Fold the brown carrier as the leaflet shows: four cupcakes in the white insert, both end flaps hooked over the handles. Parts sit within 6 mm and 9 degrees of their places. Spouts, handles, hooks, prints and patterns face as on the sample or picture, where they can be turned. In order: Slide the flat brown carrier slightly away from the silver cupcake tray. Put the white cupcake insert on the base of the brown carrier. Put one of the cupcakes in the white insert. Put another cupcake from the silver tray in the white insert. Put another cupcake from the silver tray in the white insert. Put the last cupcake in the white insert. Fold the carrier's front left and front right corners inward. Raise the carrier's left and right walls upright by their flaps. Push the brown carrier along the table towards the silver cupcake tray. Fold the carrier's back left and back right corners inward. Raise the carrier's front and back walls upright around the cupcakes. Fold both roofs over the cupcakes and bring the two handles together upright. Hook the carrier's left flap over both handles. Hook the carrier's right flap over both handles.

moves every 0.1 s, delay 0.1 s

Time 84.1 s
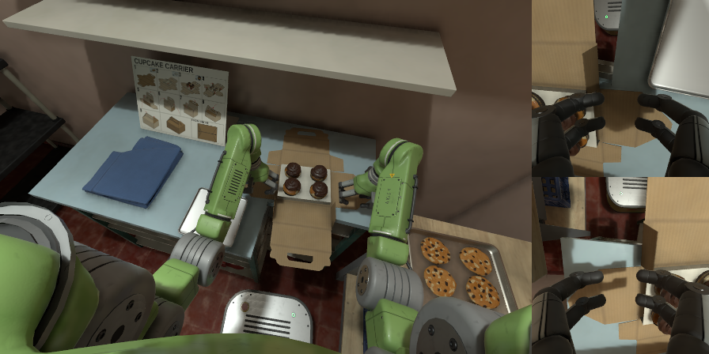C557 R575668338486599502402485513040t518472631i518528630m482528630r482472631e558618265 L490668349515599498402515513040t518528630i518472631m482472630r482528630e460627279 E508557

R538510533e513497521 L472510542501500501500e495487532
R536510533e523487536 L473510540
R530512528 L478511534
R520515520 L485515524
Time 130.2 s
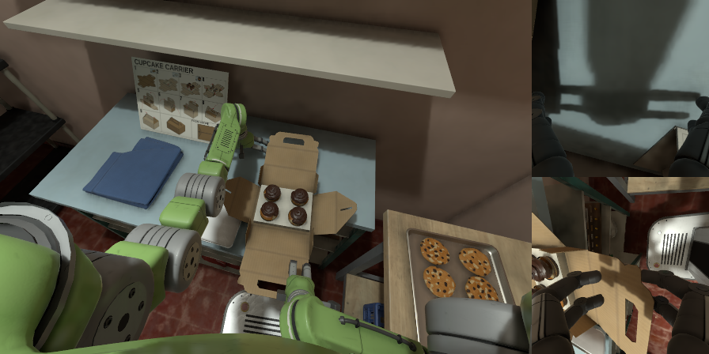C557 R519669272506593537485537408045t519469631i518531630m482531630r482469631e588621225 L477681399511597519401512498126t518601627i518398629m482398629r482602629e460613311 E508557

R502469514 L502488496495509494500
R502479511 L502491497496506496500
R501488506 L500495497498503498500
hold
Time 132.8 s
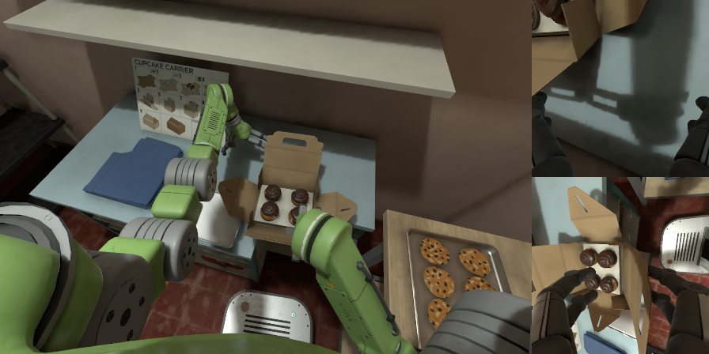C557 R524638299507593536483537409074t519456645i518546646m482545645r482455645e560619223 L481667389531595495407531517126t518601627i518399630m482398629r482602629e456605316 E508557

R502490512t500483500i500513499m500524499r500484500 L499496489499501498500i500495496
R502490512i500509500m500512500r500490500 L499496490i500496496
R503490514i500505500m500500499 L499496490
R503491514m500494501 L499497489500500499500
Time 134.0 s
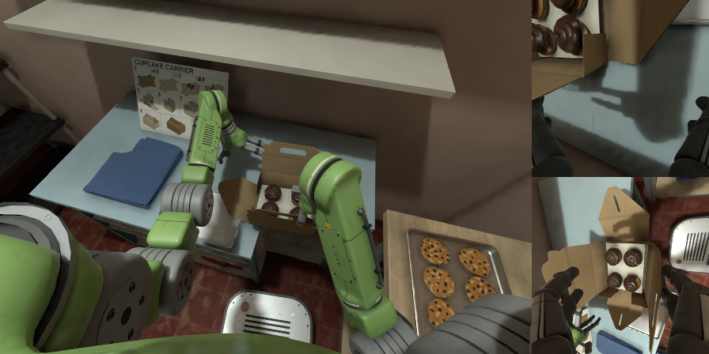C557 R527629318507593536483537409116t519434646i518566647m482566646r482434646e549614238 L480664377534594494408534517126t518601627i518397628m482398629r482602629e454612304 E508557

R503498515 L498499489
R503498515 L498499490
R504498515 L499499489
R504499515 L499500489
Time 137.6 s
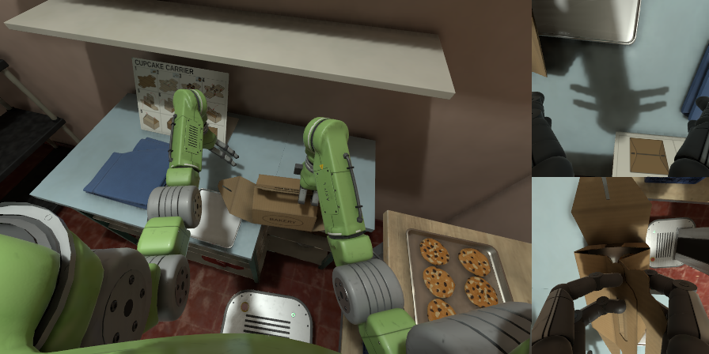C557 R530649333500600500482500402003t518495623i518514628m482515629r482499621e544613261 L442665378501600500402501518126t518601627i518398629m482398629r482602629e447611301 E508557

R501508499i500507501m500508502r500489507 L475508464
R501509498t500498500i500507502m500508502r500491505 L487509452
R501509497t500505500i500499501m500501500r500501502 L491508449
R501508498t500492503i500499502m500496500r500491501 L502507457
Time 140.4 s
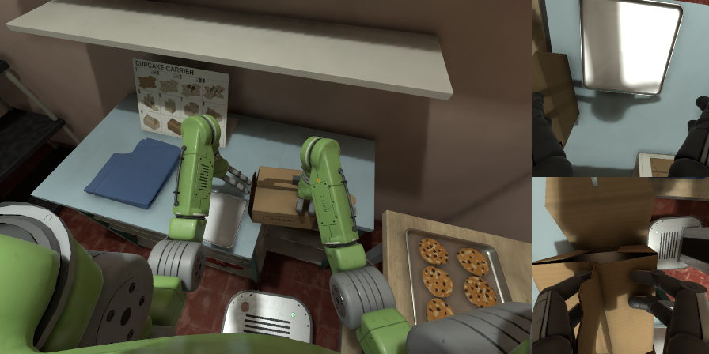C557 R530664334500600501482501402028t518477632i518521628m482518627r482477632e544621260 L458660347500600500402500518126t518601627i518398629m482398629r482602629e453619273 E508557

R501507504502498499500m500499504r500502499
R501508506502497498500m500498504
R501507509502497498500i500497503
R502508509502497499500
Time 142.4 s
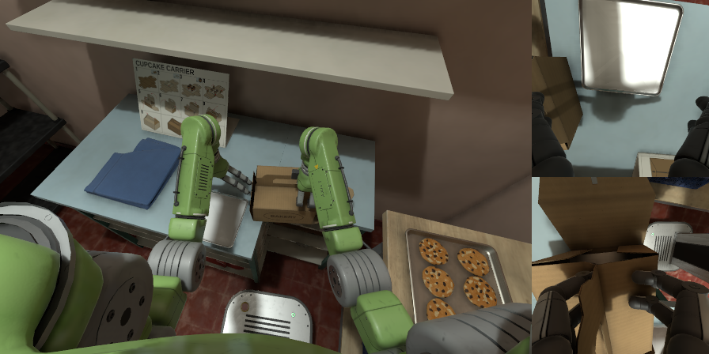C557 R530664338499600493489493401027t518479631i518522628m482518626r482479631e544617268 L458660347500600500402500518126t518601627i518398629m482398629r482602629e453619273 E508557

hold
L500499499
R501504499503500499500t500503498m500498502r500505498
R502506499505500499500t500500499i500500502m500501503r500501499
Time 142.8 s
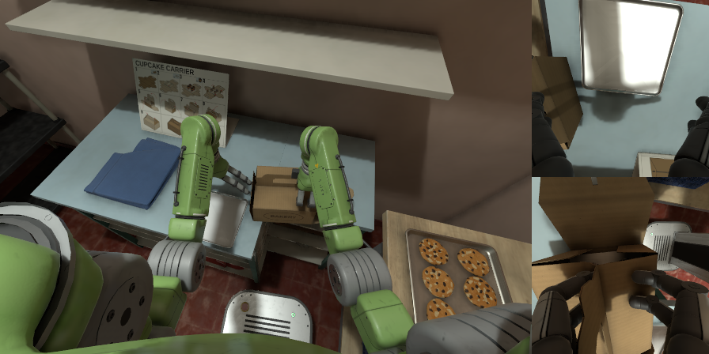C557 R530664338499600493489493401026t518480631i518522628m482519627r482479631e544617268 L458660347500600500402500518126t518601627i518398629m482398629r482602629e453619273 E508557

R502507499507500498500t500497500i500502503m500505504r500497500
R502507499507500498500t500496499i500503503m500506504r500496499
R502506499506500499500m500508506
Rt500498498i500505506m500509507
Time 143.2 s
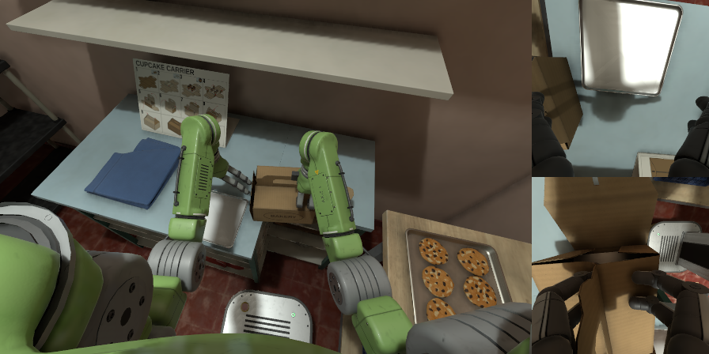C557 R530665339500600500488500401030t518476632i518522626m482518625r482475632e544620265 L458660347500600500402500518126t518601627i518398629m482398629r482602629e453619274 E508557

Rm500511508
Rt500500498i500506508m500513509r500500498
Ri500507509m500514510r500501498
Rt500509498i500500505m500502506
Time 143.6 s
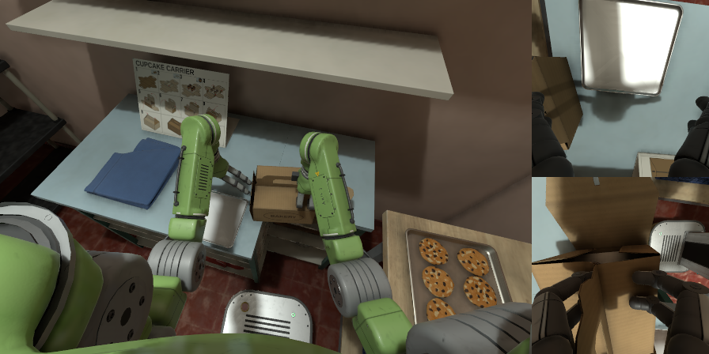C557 R530664339500600502488501401032t518474632i518522627m482519626r482473632e544621264 L458660347500600500402500518126t518601627i518398629m482398629r482602629e453619273 E508557

Rt500509498i500499504m500500505r500501499
Ri500498503m500499504
hold
hold
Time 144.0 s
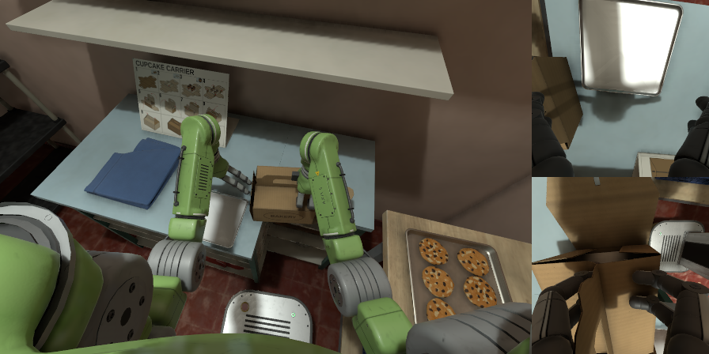C557 R530664339499600501489501401030t518476634i518522627m482519626r482472632e544621264 L458660347500600500402500518126t518601627i518398629m482398629r482602629e453619273 E508557

Rt500504497i500501504m500502504r500501499
Rt500506495i500497502m500498502r500507497
Rt500510493i500492499m500493500r500514494
Rt500514491i500487497m500488497r500519491
hold
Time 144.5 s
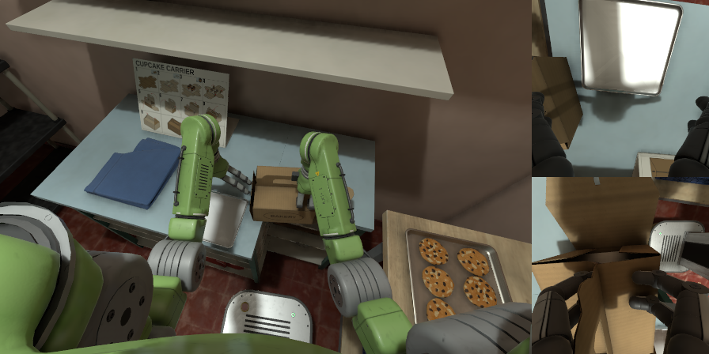C557 R530664339499600501489501401028t518477632i518521626m482518625r482474631e544621264 L458660347500600500402500518126t518601627i518398629m482398629r482602629e453619273 E508557

Rm500491500r500515493
Rt501510495i500494502m500494502r500513494
R501504497t501508495i500497503m500496503r500511495
Rt500506497i500501505m500499505r500507497
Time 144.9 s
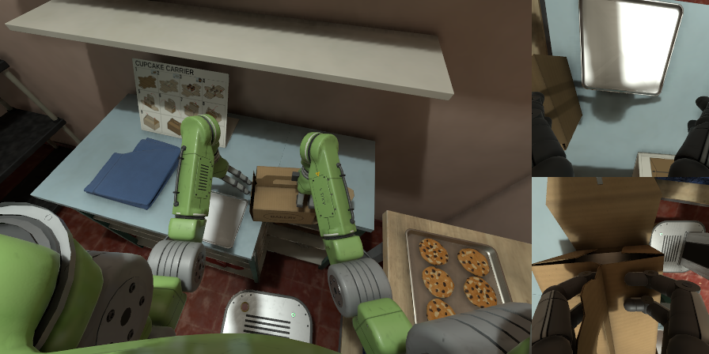C557 R530665339499600502489502401015t518482631i518513623m482511622r482479629e544621264 L458660347500600500402500518126t518601627i518398629m482398629r482602629e453619273 E508557

Rt500504498i500503506m500502507r500504499
hold
R501505498500500499500t500506497i500502505m500500506r500506498
R501504498498500499500t500507495i500501504m500500504r500507496
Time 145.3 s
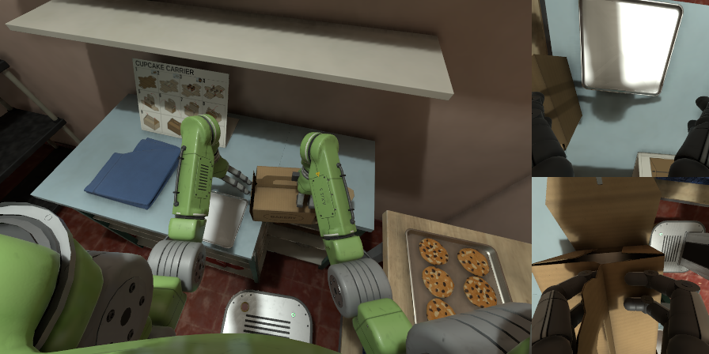C557 R530665338499600502489501401016t519481633i518513624m482511623r482478631e544621264 L458660347500600500402500518126t518601627i518398629m482398629r482602629e453619273 E508557

R501504498497500500500i500500504m500499504r500508496
R501504498496500500500t500509494i500498503m500497503r500510495
R501504498497500499500
Rt500510494i500496502m500496502r500512494
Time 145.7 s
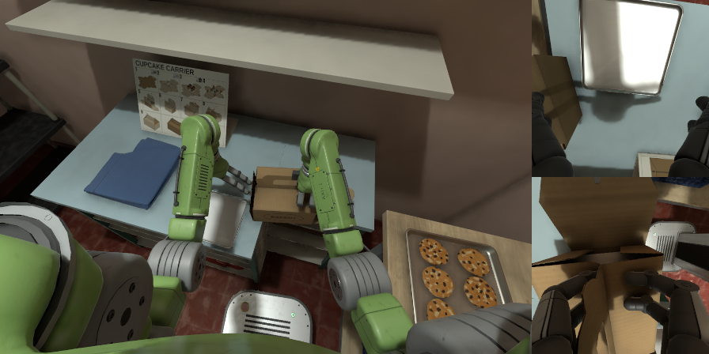C557 R530665338499600495489495401015t519482632i518513624m482511624r482479631e544619266 L458660347500600500402500518126t518601627i518398629m482398629r482602629e453619273 E508557

R501503498t500510494m500495502r500512494
Rt500511494i500495502m500494502r500513494
Rt500508495i500498503m500497503r500509496
Rt500505497i500501505m500500505r500505498
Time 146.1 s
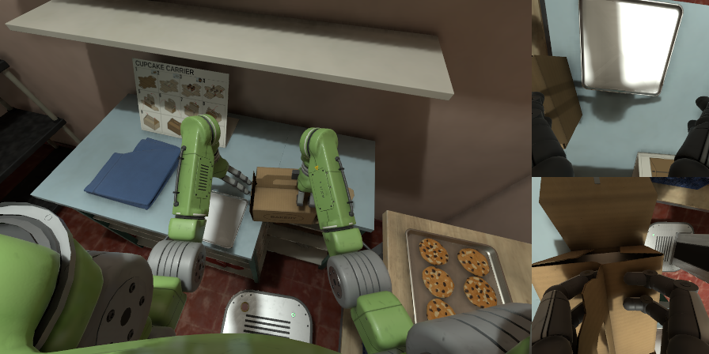C557 R530665338499600494489494401012t519483632i518512624m482510623r482481631e544618267 L458660347500600500402500518126t518601627i518398629m482398629r482602629e453619273 E508557

hold
R501500499500500500500
Rt500507495i500500503m500499504r500507496
R501501499i500499503m500498503r500508496
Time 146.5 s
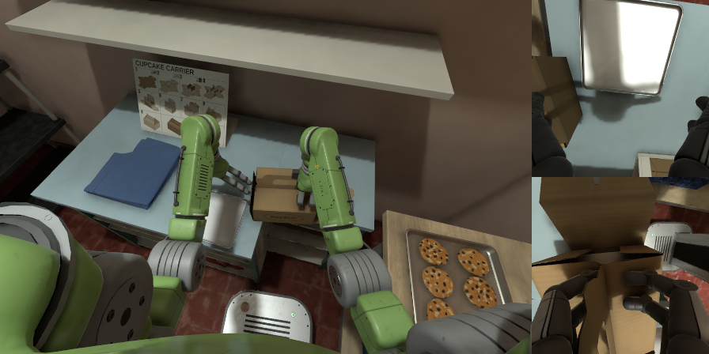C557 R530664338499600493490493401013t519483633i518512625m482510625r482480632e544618268 L458660347500600500402500518126t518601627i518398629m482398629r482602629e453619273 E508557

Rt500508494i500498502m500497502r500510495
Rt499509494i500497502
R501504498503500499500t499507495i500499502m500499503r500508495
R501506498505501499500t500502497i500503504m500504505r500504497
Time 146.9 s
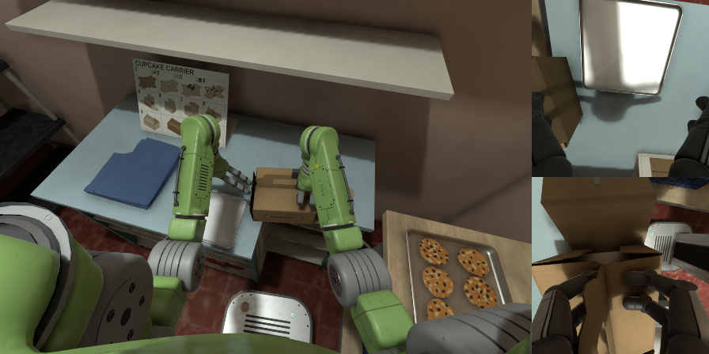C557 R530664338499600494490494401012t518483632i518512625m482510625r482481631e544618268 L458660347500600500402500518126t518601627i518398629m482398629r482602629e453619273 E508557

R502506497506501499500t500498498i500507506m500509506r500500499
R501505497506500498500t500497498i500508506m500510507r500500499
R501504498505500498500i500510508m500512508
Rt500499497i500512508m500514509
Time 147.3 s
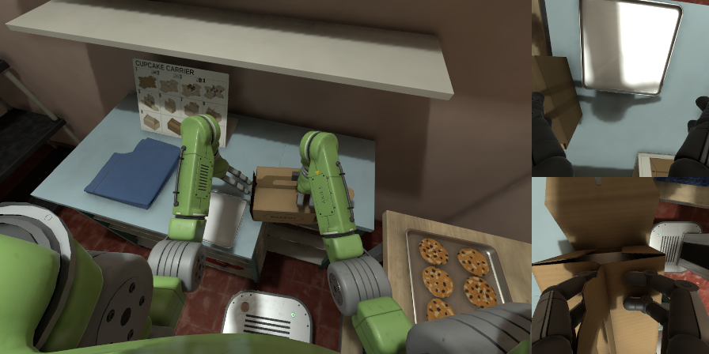C557 R530665338500600501489501401019t518479633i518514625m482512624r482478632e544620265 L458660347500600500402500518126t518601627i518398629m482398629r482602629e453619273 E508557

R501503499502500500500t500501496i500509506m500512506r500502498
R501501499t500502497m500508504
hold
Rt501502499i500500502
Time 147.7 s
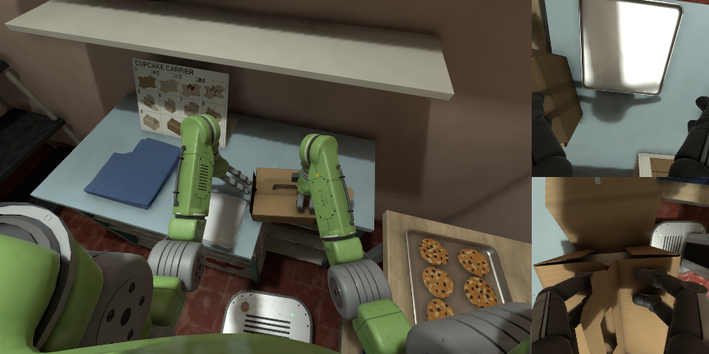C557 R530666338500600502489502401030t518478630i518525632m482524633r482480630e544621263 L458660346500600500402500518126t518601627i518398629m482398629r482602629e453619273 E508557

Ri500500501m500501500
Rt500503500i500494497m500494497r500503499
Rt500506498i500489494m500489494r500507497
Rt500509497i500484492m500484492r500512495
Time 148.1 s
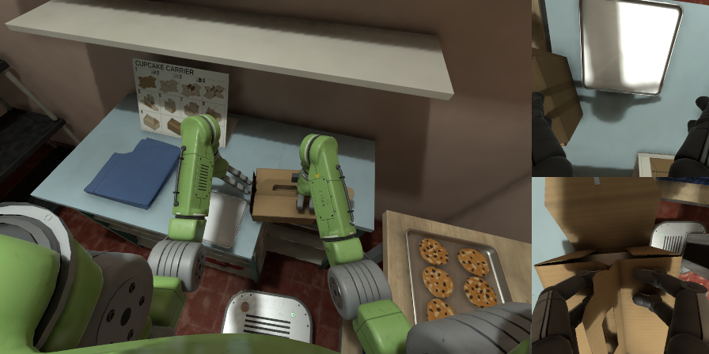C557 R530666338500600502489502401026t519480630i518523631m482522631r482481629e544621263 L458660346500600500402500518126t518601627i518398629m482398629r482602629e453619273 E508557

Rt500509496i500486493m500485493r500513494
hold
Rt500505498i500494498m500492498r500508497
Rt500505499i500495500m500492498r500507498
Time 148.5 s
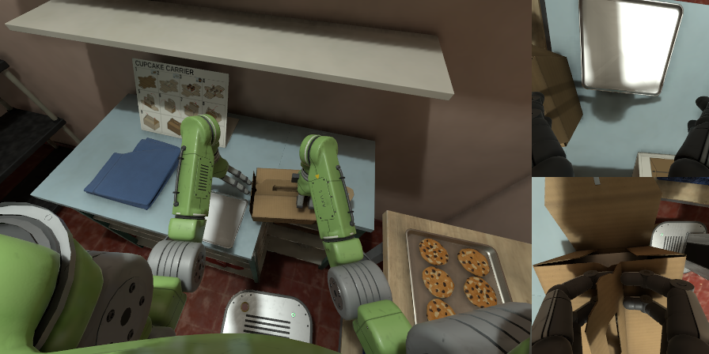C557 R530666338500600503489503401003t519489626i518508624m482510625r482491625e544622263 L458660346500600500402500518126t518601627i518398629m482398629r482602629e453619273 E508557

Rt500505500i500495500m500491497r500508499
R500500499499500500500t500505500i500494499m500490496
R500500499497500500500i500494497r500507498
R500500499495500500500m500490494
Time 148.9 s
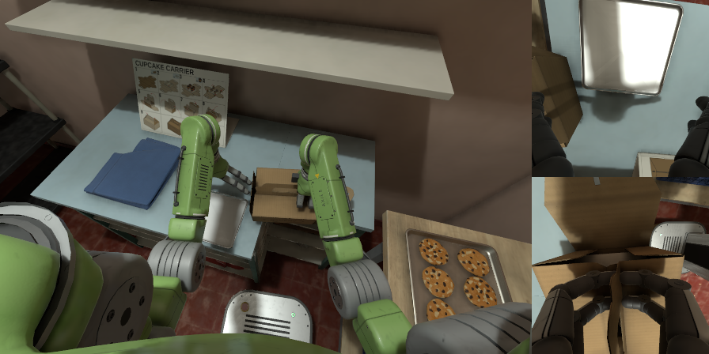C557 R530666338500600501489501401000t519492627i518507626m482509628r482494626e544621263 L458660346500600500402500518126t518601627i518398629m482398629r482602629e453619273 E508557

R500500499495500501500i500493496
R500500499496501501500
hold
R500500499500500500500
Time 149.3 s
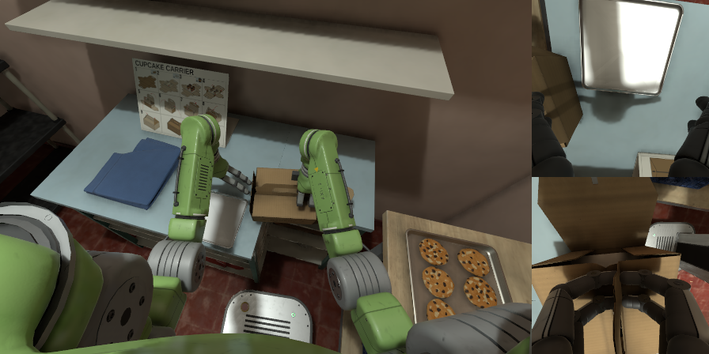C557 R530666338499600494489494401000t519492627i518507626m482508628r482494626e544619266 L458660346500600500402500518126t518601627i518398629m482398629r482602629e453619273 E508557

Ri500493495
hold
Lt500498502i500502502m500502502r500498502
Rm500490493 Lt500491509i500510508m500509508r500490508
Rr500506498 Lt500482515i500520514m500519514r500480514
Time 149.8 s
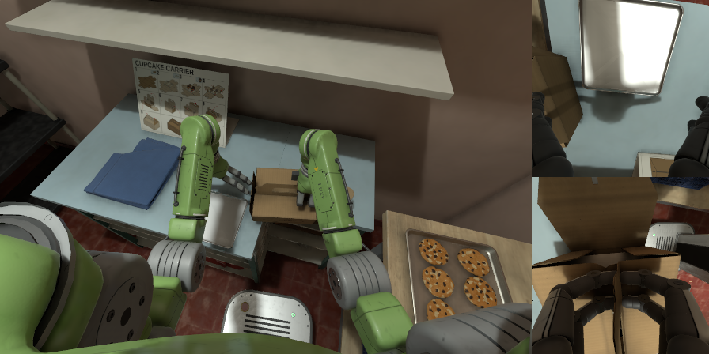C557 R530666338499600495489495401000t519492627i518507626m482508628r482494626e544619267 L458660346500600500402500518126t518600628i518398629m482399630r482602629e453619273 E508557

Lt500477516i500525515m500524515r500475515
Rt500502499 Lt500481511i500520511m500520511r500480511
hold
Lt500496502m500505502
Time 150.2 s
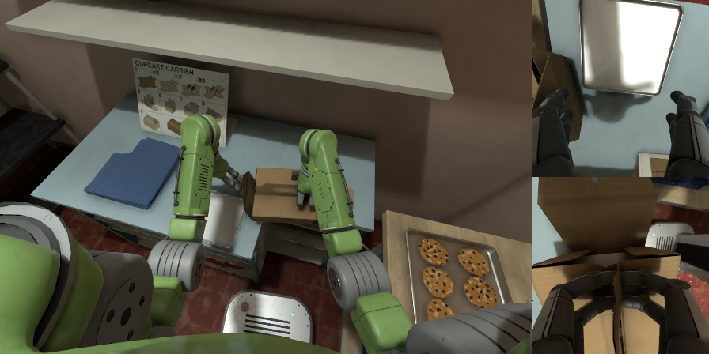C557 R530666338499600495489495401000t519492627i518507626m482508628r482494627e544619267 L458660346500600500402500518126t518576645i518423645m482423645r482577645e453619273 E508557

Ri500493494
hold
Ri500493495m500491493r500505498 Lt500499500i500502500m500502500r500498500
R500498499501500500500t500501500i500497498m500496497r500502499 L497499499500499500500t500493500i500508500m500507500r500492500
R500496499501499500500t500499500i500500501m500501500r500501500 L492499500500497500500t500488500i500513500m500512500r500487500
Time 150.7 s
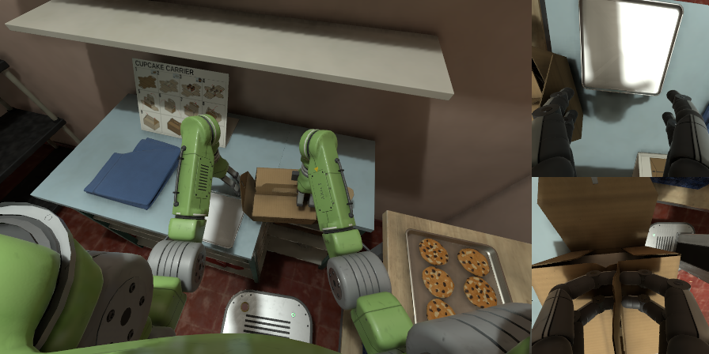C557 R530666338499600495489495401000t519492627i518506626m482508628r482494627e544619267 L458660346500600500402500518126t518573647i518427646m482427647r482573646e453619273 E508557

R500495500502499500500i500501500r500499500 L487498500500496500500t500489500i500512500m500511500r500488500
R500496500502499500500t500498500i500502500m500502500r500498500 L484498500500495500500t500491500i500512500m500511500r500488500
R500496500501498500500t500498500i500502500m500502500r500498500 L483497499501495500500t500494500i500512500m500511500r500488500
R500497500501498500500t500496500i500504500m500504500r500497500 L484495500501496500500t500495500i500512500m500511500r500488500
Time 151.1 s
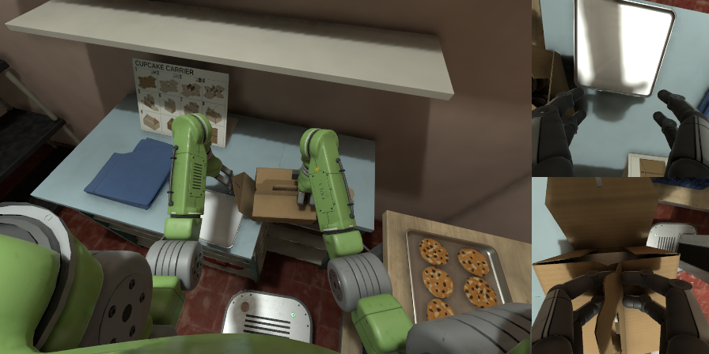C557 R530664338499600497491497400002t519490628i518508626m482510628r482491627e544619266 L452659347501600500401501512101t518559647i518442647m482441647r482558647e451619273 E508557

R500497500502499499500t500489502i500513502m500512501r500488501 L488489501500500500500t500495500i500512500m500511500r500488500
R500497499502499499500t500485502i500522503m500517502r500479502e499502499 L492484501500505500500t500493500i500505500m500510500r500495500e498484503
R501497499502498500500t500481504i500522506m500525505r500478504 L498482501501510500500t500492500i500505500m500504500r500495500
R501497500t500483508i500520512m500529511r500480511 L503483501501513500500t500491500i500503500m500504500r500497500
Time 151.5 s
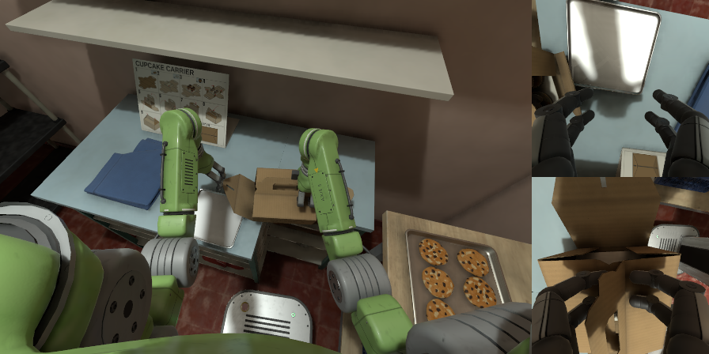C557 R530664338500600499493499400030t519477630i518523629m482522629r482477629e544620265 L447655347501600500401501515082t518552647i518454647m482454647r482546647e450616273 E508557

R501498500t500482516i500518517m500534516r500484516 L506487501501516499500t500501500i500504500m500503500r500496500
R500497500t500485513i500515513m500527512r500483513 L508490502501517499500t500491500i500519498m500520498r500481498
R500497500t500484508i500522509m500515507r500483508 L508493503501518499500t500499500i500501500m500501500r500499500
R500497500t500484502i500527502m500506502r500482503 L508495502501518499500t500496500
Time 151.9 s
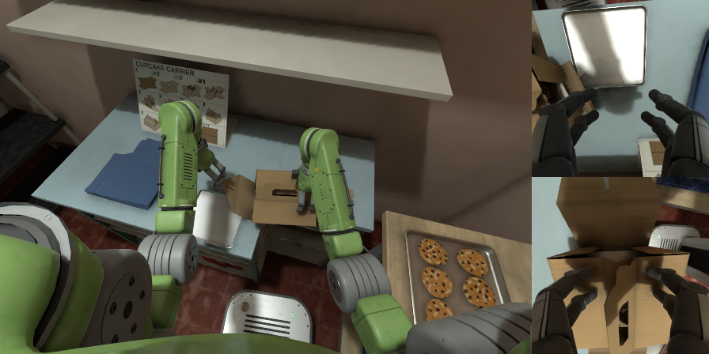C557 R530663339500600500494500400074t519455645i518546645m482559645r482454645e544620266 L450650349502600501408501538064t518545647i518464646m482464646r482536646e450612274 E508557

R501497500t499478500i500531498m500507501r500482501 L508496502501518499500
R501496500t499479499i500525495m500508501r500483500 L508498501501518499500t500499500
R501495500t500488500i500511498r500486499 L508498502501518499500
R500494500t500497500i500495501m500504500r500491499 L508498501501518499500
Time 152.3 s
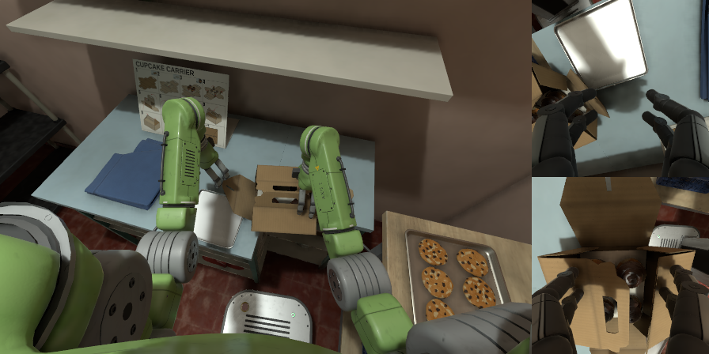C557 R530661340500600500494500400126t518430646i518580644m482569647r482432647e544619266 L453649350504600502421502562070t518544647i518458647m482457647r482542647e451610275 E508557

R500494499t500501500i500489503r500495499 L508498501501517499500
R500493499r500501500 L509498501501517499500
R500493500t500501500i500496500r500504501 L509498502501518499500
R500493500 L509498502501518499500
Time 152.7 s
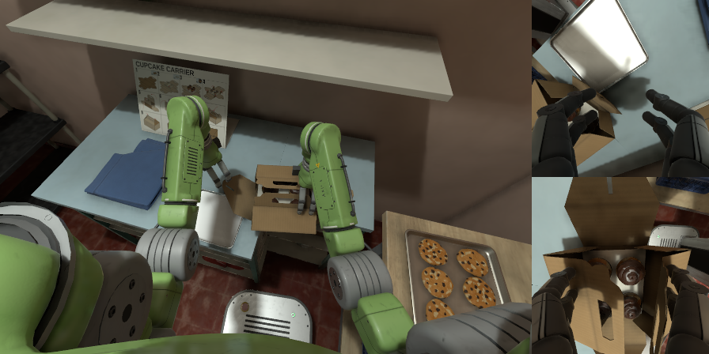C557 R530658340500600500494500400126t518429646i518571647m482571646r482426646e544617266 L457649351506600502440502580070t518543647i518458647m482457647r482542647e452608276 E508557

R500493500t500502501i500498501m500497501r500503501 L509499502501517499500e502503506
R500494500t500506502i500492503m500491503r500508503 L510498502501517499500e502505507
R501495500t500507502i500491503m500489503r500509503 L512498502501518499500
R500495500i500492502r500508502 L513498502501518499500
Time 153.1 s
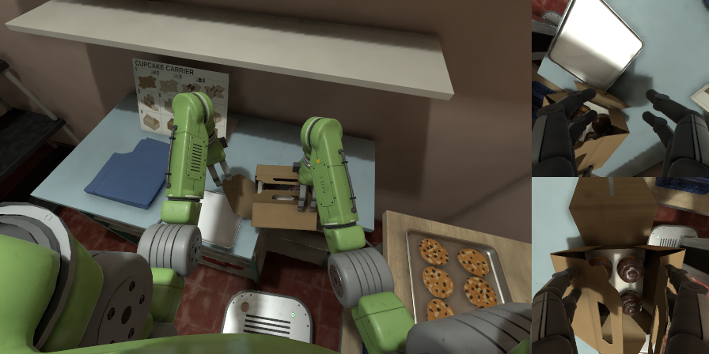C557 R530655340500600500494500400118t518433647i518567648m482567648r482432648e543615267 L461647352508600501464502593070t518543647i518458647m482457647r482542647e452608278 E508557

R500497500i500495501m500494501r500506501 L516500502501517498500
R500497500t500494498i500507497m500508497r500494497 L518499502501517498500
R501497500m500509497 L518499503501517499500
R501497500r500493498 L517499502501515499500
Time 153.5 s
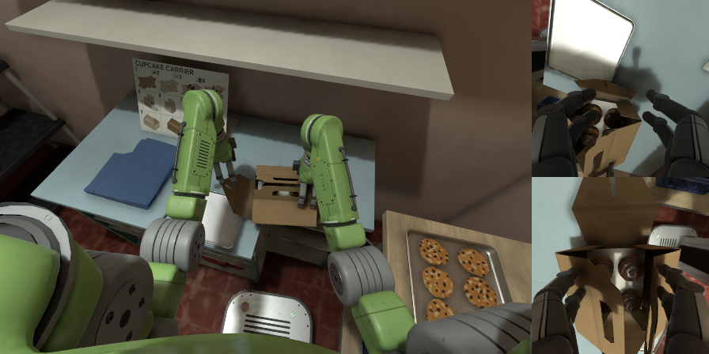C557 R530654341500600500494500400115t518434647i518564648m482564648r482435648e543614268 L468647354510600500490501599070t518543647i518458647m482457647r482542646e454607280 E508557

R500497500 L513499501501511499500
L509500500501508499500
R500497499i500501500
R500497500 L501499500
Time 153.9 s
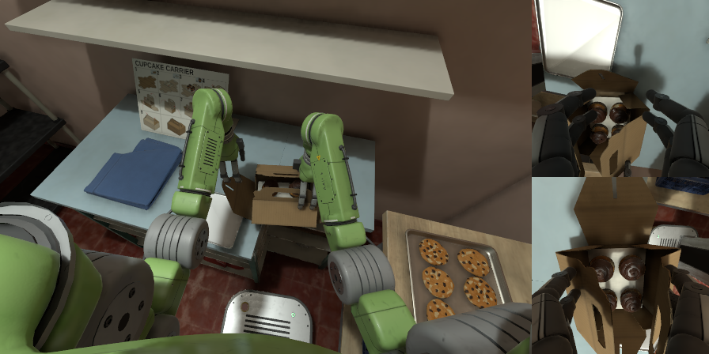C557 R530653341500600500494500400123t518430646i518569646m482570646r482430647e543613268 L473647355511599499505500600070t518543647i518458647m482457647r482542646e455606281 E508557

R500497500e500495501 L500499499500500500500e500501502
R500498500e500497501 L500499499e500499501
R500497500
R500497500
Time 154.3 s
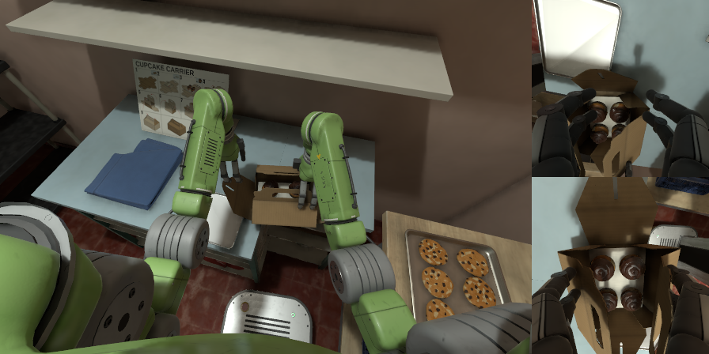C557 R530653341500600500494500400124t518430646i518570646m482570646r482430647e543613269 L473648355511599499506500600070t518543647i518458647m482457647r482542647e456606282 E508557

R500497500
R500497500
R500497500
R500497499
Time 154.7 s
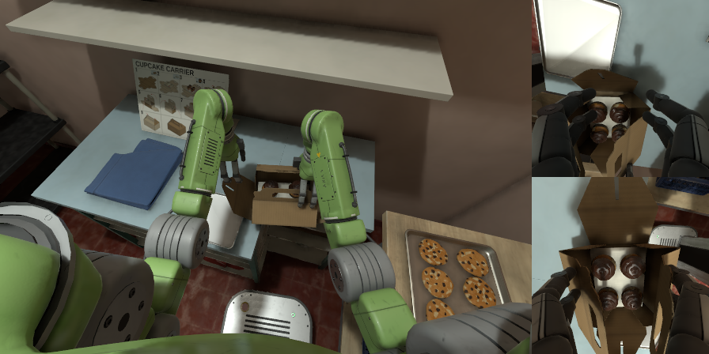C557 R530651342500600500494500400124t518430646i518570646m482570646r482430647e543612269 L473648355511599499505500600070t518543647i518458647m482457647r482542646e456606282 E508557

R501497499
R501497500
hold
hold
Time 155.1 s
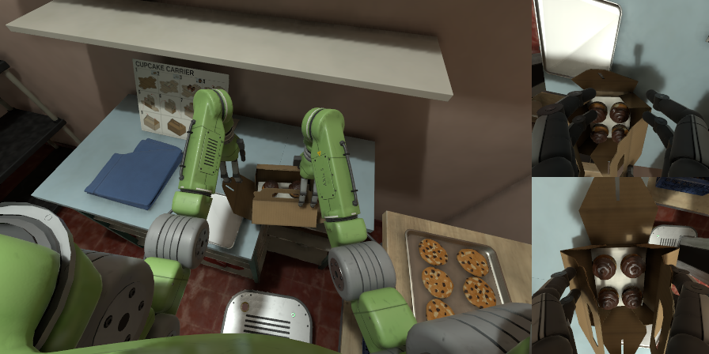C557 R530650342500600500494500400124t518430646i518570646m482570646r482430647e543611270 L473648355511599499505500600070t518543647i518458647m482457647r482542646e456606282 E508557

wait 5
L501499499502500500500t500496500i500504500m500504500r500496500
L502499499505500500500t500491500i500510500m500509500r500490500
R501499498 L503500499509500500500t500488500i500512500m500512500r500488500
Re500495499 L504501499513500499500t500488500i500512500m500512500r500488500
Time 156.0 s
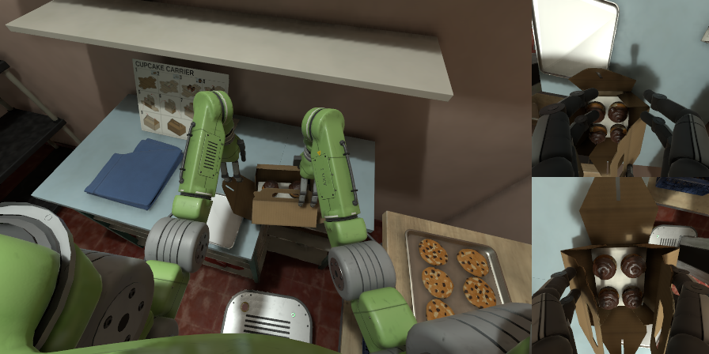C557 R530650342500600500494500400124t518430646i518570646m482570646r482430647e543611269 L474648355511599504505495600058t518538647i518463647m482462647r482537647e456607280 E508557

L506501499516500499500t500487500i500512500m500512500r500488500
L507501499517500499500t500497500i500502500m500502500r500498500
L507500500517500499500t500489497i500514496m500515496r500486496
L507501500517500499500t500497500i500502500m500503500r500498500
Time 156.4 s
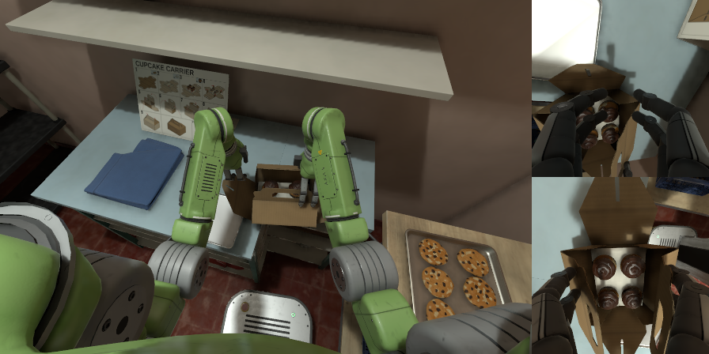C557 R530650342500600500494500400124t518430646i518570646m482570646r482430647e543610269 L476648356512596527505472596037t518526647i518473647m482473647r482527647e455616270 E508557

L507501500517500499500t500496500i500504500m500505500r500496500
L508501500517501499500t500493498i500509498m500509498r500491498
L511500499514501499500t500480492i500527489m500527488r500473489
L513500499509500499500t500498500i500502500m500503500r500498500
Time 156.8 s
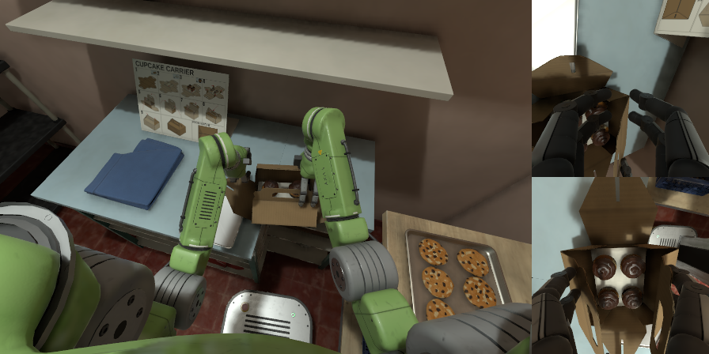C557 R530650342500600500494500400124t518430646i518570646m482570646r482430647e543610269 L480648357513586550505450586019t518517645i518483645m482483645r482517645e453624259 E508557

L516500499505500499500t500507503i500491504m500491504r500509504
L518500498502500500500
L519499498t500506502
L519499498m500497500
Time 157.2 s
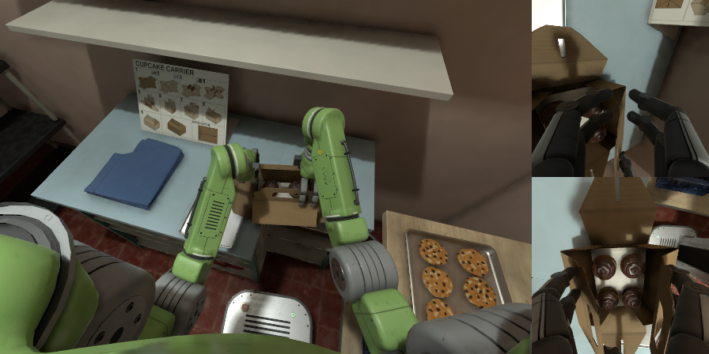C557 R530650342500600500494500400124t518430646i518570646m482570646r482430647e543610269 L487648357513582555505444583023t518520646i518481646m482481647r482520646e453626256 E508557

L519499497t500501500i500499500r500501500
L519499497
L517500498
L513500498
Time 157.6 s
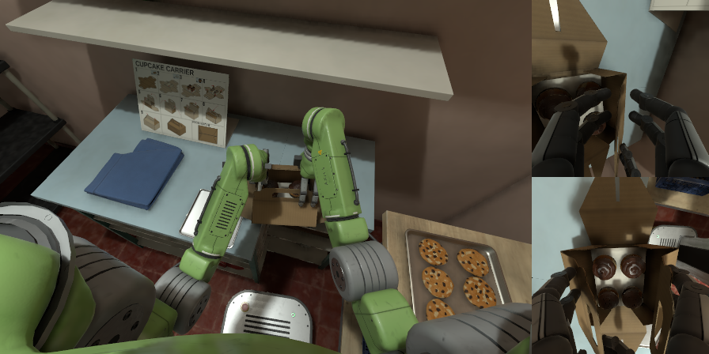C557 R530650342500600500494500400124t518430646i518570646m482570646r482430647e543610269 L495648357513582555505444583026t518521647i518479647m482479646r482521647e455626258 E508557

L507499499
L502499499
hold
hold
Lt500495500i500505500m500504500r500495500
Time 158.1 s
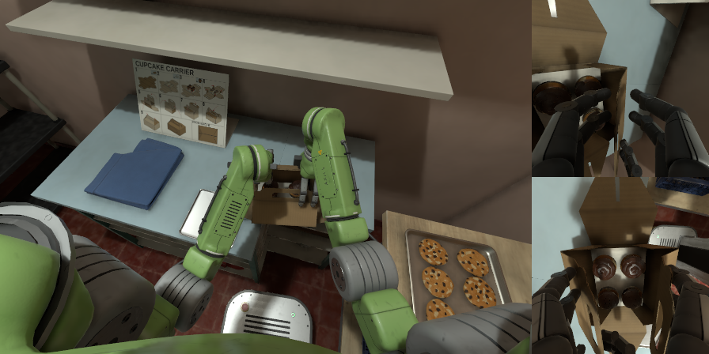C557 R530650342500600500494500400124t518430646i518570646m482570646r482430647e543610269 L497648357514583555505444583026t518521647i518479647m482479646r482521647e456626259 E508557

hold
Lt500495500i500505500m500504500r500495500
Lt500495500i500505500m500504500r500495500
Lt500495500i500505500m500504500r500495500
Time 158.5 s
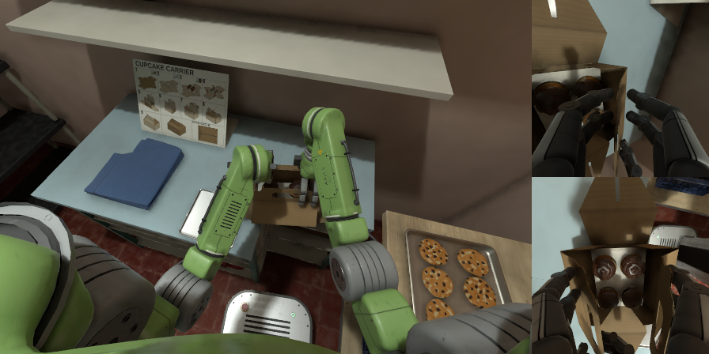C557 R530650342500600500494500400124t518430646i518570646m482570646r482430647e543610269 L497648357514583555505444583016t518516647i518484647m482483646r482516647e456626259 E508557

Lt500495500i500505500m500504500r500495500
Lt500495500i500506500m500504500r500494500
Lt500495500i500506500m500504500r500494500
Lt500495500i500506500m500504500r500494500
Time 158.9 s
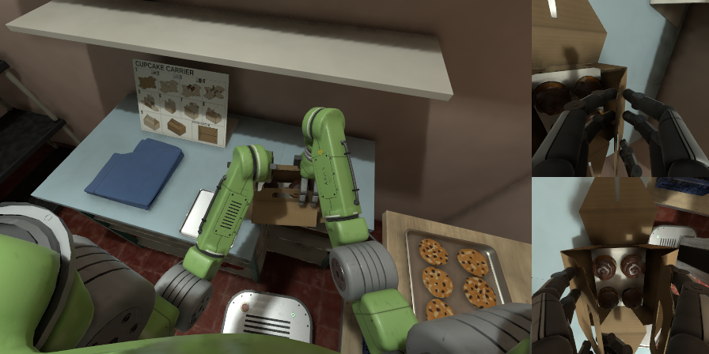C557 R530650342500600500494500400124t518430646i518570646m482570646r482430647e543610269 L497648357514582555505444583004t518509647i518490647m482487646r482510647e456626259 E508557

Lt500495500i500506500m500505500r500495500
Lt500499500i500501499m500505500
Lt500500499m500505500r500499499
Lt500494497i500510495m500506497r500492496
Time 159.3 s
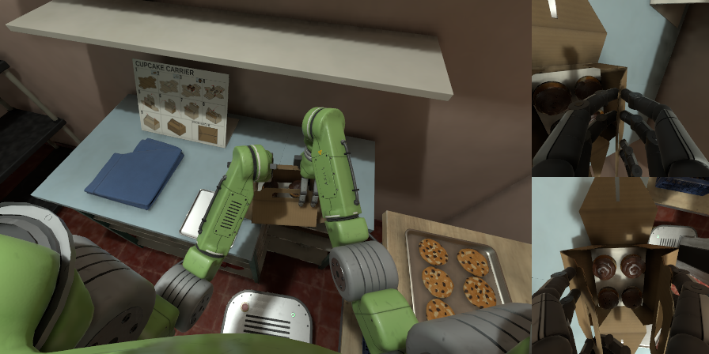C557 R530650342500600500494500400124t518430646i518570646m482570646r482429647e543610269 L497648357514582555505444583000t518507647i518492648m482491647r482507648e456626259 E508557

Lt500485493i500522490m500517491r500480490
Lt500478488i500531482m500527483r500470481
Lt500477487i500533480m500529482r500468480
L500499499499500500500i500533479
L500499498497500500500r500470480
